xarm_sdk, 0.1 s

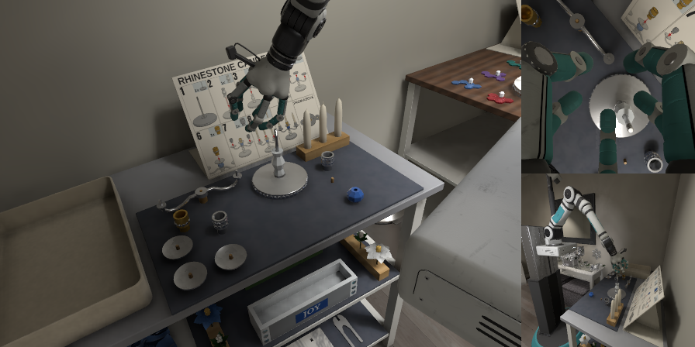R 675 -44 1062, 43 31 -85, -23 -87 -43, 55, tips 0 -36 146, 34 -11 146, 21 29 147, -21 29 147, -34 -11 146. Base. Camera 85 414 1437, 63 -50 -59, -68 -73 -10
arm.set_servo_cartesian([674.5, -44.4, 1061.8, -152.8, -17.9, -23.8])
arm.set_gripper_position(298)
arm.move_thumb(0.0, -35.8, 146.5)
arm.move_index(34.3, -10.9, 146.4)
arm.move_middle(20.7, 28.8, 146.5)
arm.move_ring(-21.3, 28.9, 146.8)
arm.move_little(-34.0, -11.2, 146.3)
base.move(0.0, 0.0, 0.0)

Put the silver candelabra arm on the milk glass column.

arm.set_servo_cartesian([699.5, 1.1, 1044.6, -151.7, -18.5, -17.7])
arm.set_gripper_position(299)
arm.move_thumb(0.0, -35.5, 146.4)
arm.move_index(34.5, -10.8, 146.3)
arm.move_middle(20.7, 28.9, 146.5)
arm.move_ring(-21.2, 28.7, 146.8)
arm.move_little(-34.2, -11.2, 146.2)
base.move(-0.1, -0.1, 0.0)
